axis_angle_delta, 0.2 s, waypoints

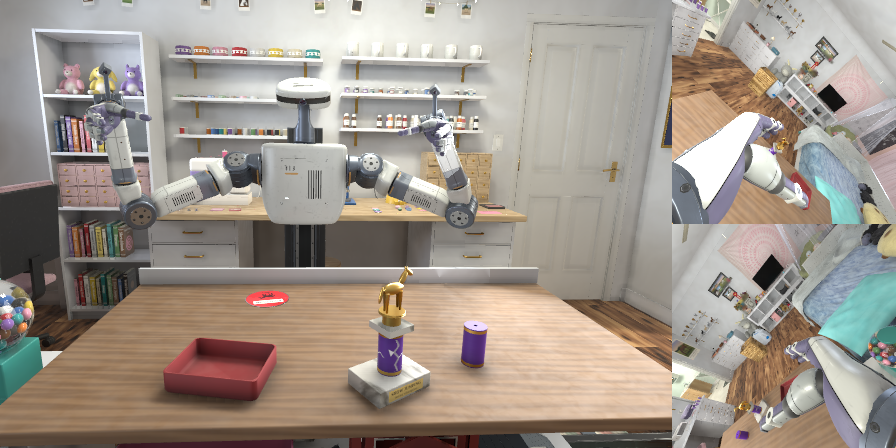R 490 -410 467, 48 86 -20, 84 -51 -18, 96, tips 15 -12 123, 21 106 124, 4 106 125, -13 107 122, -28 104 102. L 454 296 447, 57 -80 -20, -80 -59 10, 96, tips 15 12 123, 21 -106 124, 4 -106 125, -13 -107 122, -28 -104 102. Base. Camera 1500 23 439, -98 6 -21, 6 100 2

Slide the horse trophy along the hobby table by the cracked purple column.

right position: 0.0 0.1 0.0
left position: 0.0 0.1 0.0
base: 0.0 0.0 0.0
